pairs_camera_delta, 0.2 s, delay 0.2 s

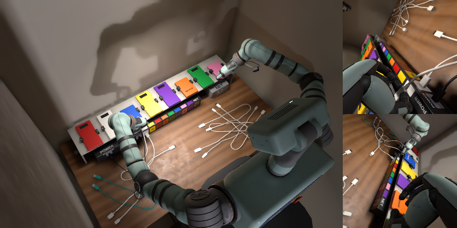R 249 -164 1340, -6 47 88, -94 26 -20, 11, tips 14 22 90, 14 56 91, 5 37 63. L -149 68 1354, -12 38 92, -86 42 -28, 3, tips 15 -27 91, 15 -48 91, 6 -38 52. Base. Camera 2074, 2 -54 -84

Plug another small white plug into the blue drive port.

R: position x=+0 y=+0 z=+0 grip=+1 thumb thumb_x=+0 thumb_y=+0 thumb_z=+0 index index_x=+0 index_y=+0 index_z=+0 middle middle_x=+0 middle_y=+0 middle_z=+0 | L: position x=-3 y=-2 z=+1 grip=-3 thumb thumb_x=+1 thumb_y=-8 thumb_z=-3 index index_x=+2 index_y=+7 index_z=-5 middle middle_x=+0 middle_y=+0 middle_z=+0 | base forward=+0 left=+0 turn_left=+0.0
